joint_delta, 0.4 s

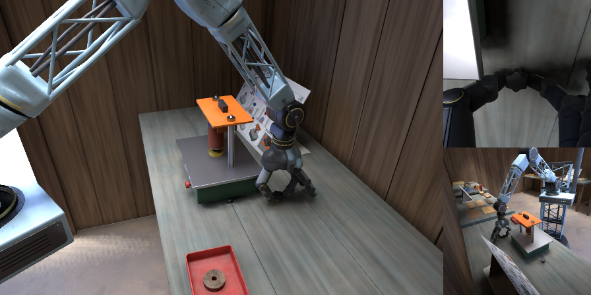R joints 16 49 -4 95 5 35 8, 732 -234 35, 0 -1 -100, 86 -51 1, 26, tips 0 -27 175, 30 102 173, 0 23 177, -30 105 172. Torso joints 468. Camera 56 -635 663, 62 59 -52, 68 -73 -1

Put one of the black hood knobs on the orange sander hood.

R496433498508491557491485t500516495i500496502m500476490r500494502
